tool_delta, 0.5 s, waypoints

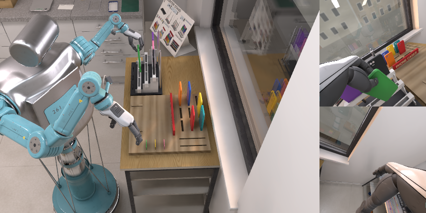R -123 859 646, 0 100 0, 84 0 -54, 96, tips 15 -12 123, 21 106 124, 4 106 125. L -144 1173 1515, 12 95 -28, -99 14 4, 0, tips 17 -44 121, 21 -57 122, 4 -55 124. Base. Camera 1466, 0 75 67, 100 0 0

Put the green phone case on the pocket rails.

L391506490519449500500t500491496i500505498m501504498 B500500500
